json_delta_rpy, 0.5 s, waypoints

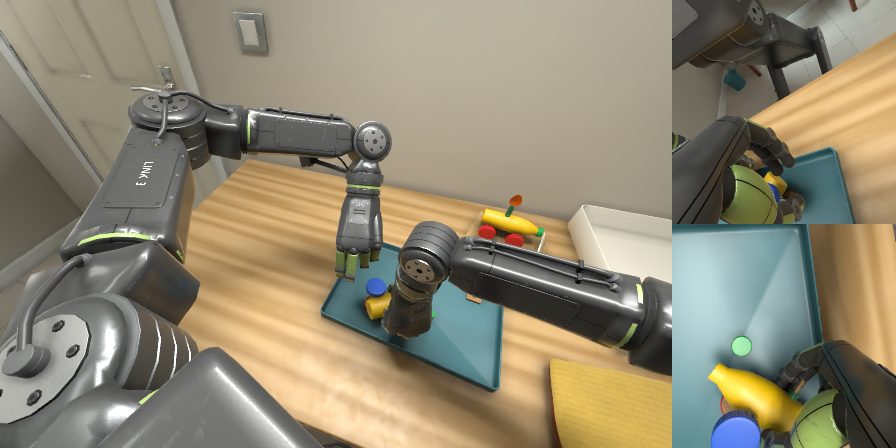R 391 135 847, 36 55 -76, -43 -62 -65, 38, tips 15 19 125, 24 72 125, 7 71 126, -10 40 66, -22 39 60. L 370 240 918, 0 1 -100, 87 49 1, 27, tips 16 -28 123, 23 -70 125, 6 -70 124, -10 -41 65, -21 -39 59. Base. Camera 88 53 1348, 57 44 -70, 61 -79 0

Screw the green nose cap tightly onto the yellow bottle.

{"right": {"position": {"x": -3.7, "y": -28.0, "z": 40.0}, "rotation": {"roll": 1.6, "pitch": -0.4, "yaw": -6.0}, "grip": 0.21, "thumb": {"thumb_x": 2.3, "thumb_y": 30.0, "thumb_z": -8.9}, "index": {"index_x": -1.2, "index_y": -14.4, "index_z": -3.2}, "middle": {"middle_x": -1.0, "middle_y": -13.1, "middle_z": -5.5}, "ring": {"ring_x": 0.1, "ring_y": -0.1, "ring_z": -4.9}, "little": {"little_x": 1.6, "little_y": 0.0, "little_z": -4.3}}, "left": {"position": {"x": 0.3, "y": -0.5, "z": -0.3}, "rotation": {"roll": -0.1, "pitch": 0.3, "yaw": 0.0}, "grip": 0.36, "thumb": {"thumb_x": -0.9, "thumb_y": 5.9, "thumb_z": 0.8}, "index": {"index_x": 0.5, "index_y": -1.0, "index_z": 0.9}, "middle": {"middle_x": 0.0, "middle_y": -2.0, "middle_z": 0.7}, "ring": {"ring_x": -0.1, "ring_y": 0.4, "ring_z": 0.0}, "little": {"little_x": 0.0, "little_y": 0.0, "little_z": 1.0}}, "base": {"forward": 0.1, "left": -0.4, "turn_left": 0.0}}
